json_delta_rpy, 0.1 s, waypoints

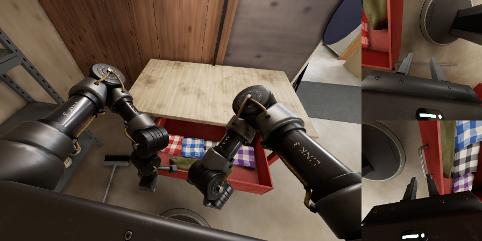R 297 -75 802, 26 0 -97, 97 0 26, 26. L 269 156 839, -6 0 -100, -100 -1 6, 44. Base. Camera 125 15 1457, 63 12 -77, 18 -98 0

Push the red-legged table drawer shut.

{"right": {"position": {"x": 3.7, "y": 8.4, "z": -8.1}, "rotation": {"roll": 0.1, "pitch": 0.9, "yaw": 0.1}}, "left": {"position": {"x": 0.2, "y": -0.7, "z": 0.2}, "rotation": {"roll": 0.2, "pitch": 0.7, "yaw": -0.1}}, "base": {"forward": -0.8, "left": 0.0, "turn_left": 0.0}}
